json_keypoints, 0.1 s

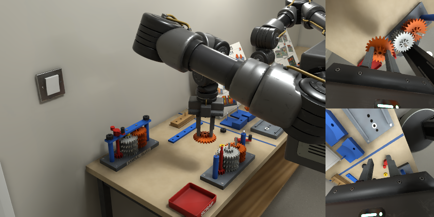R 397 -269 933, 0 0 -100, -94 34 0, 35. L 430 61 958, 0 0 -100, -86 -50 0, 30. Base. Camera -69 867 1487, 58 -69 -42, -77 -64 -2
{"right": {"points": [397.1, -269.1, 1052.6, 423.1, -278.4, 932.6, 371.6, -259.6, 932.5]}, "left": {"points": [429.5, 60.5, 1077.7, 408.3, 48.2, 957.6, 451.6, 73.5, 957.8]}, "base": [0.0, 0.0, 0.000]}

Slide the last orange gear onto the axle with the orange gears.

{"right": {"points": [396.7, -268.8, 1052.4, 422.8, -278.1, 932.4, 371.3, -259.3, 932.3]}, "left": {"points": [398.7, 10.0, 1080.5, 389.7, 6.7, 960.5, 408.6, 13.9, 960.6]}}
